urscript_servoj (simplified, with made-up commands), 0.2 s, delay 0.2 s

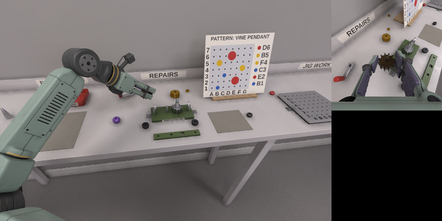R joints -77 83 62 110 74 73 15, 743 73 111, 50 -55 -67, -74 -67 0, 43. Torso joints 557. Camera 241 -1 445, 76 0 -66, -1 -100 0
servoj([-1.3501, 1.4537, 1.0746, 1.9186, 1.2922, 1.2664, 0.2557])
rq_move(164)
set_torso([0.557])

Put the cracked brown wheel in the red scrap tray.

servoj([-1.4631, 1.5014, 1.1007, 1.8696, 1.4475, 1.2039, 0.0525])
rq_move(184)
